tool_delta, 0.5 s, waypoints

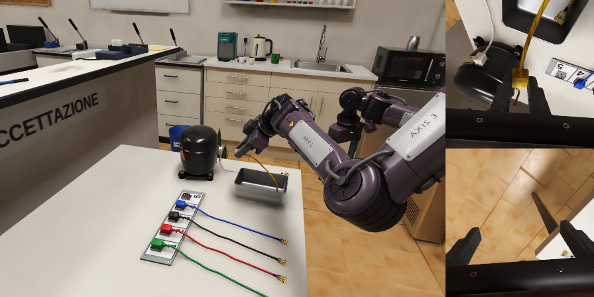R 416 432 872, 0 100 0, -88 0 -48, 110. L 70 384 800, -50 78 38, -21 32 -93, 21. Camera 537, 2 43 90, 100 -5 0

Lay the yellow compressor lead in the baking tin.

R500500500500500500500 L557501547482496471479
